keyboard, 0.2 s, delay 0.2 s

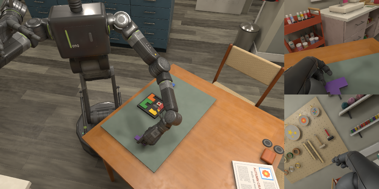R -392 356 541, 76 28 -59, -56 -18 -81, 96, tips 15 -12 123, 21 106 124, 4 106 125, -13 107 122, -28 104 102. L 2 967 551, -41 86 31, 60 0 80, 40, tips 15 -9 124, 15 -84 125, 6 -43 74, -10 -41 66, -22 -39 60. Base. Camera 1751, 0 74 67, 100 0 0

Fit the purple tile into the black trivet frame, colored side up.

L> f6 x8 thumb 0 -8 0 index 0 6 0 ring 0 0 -1 little 1 0 -1
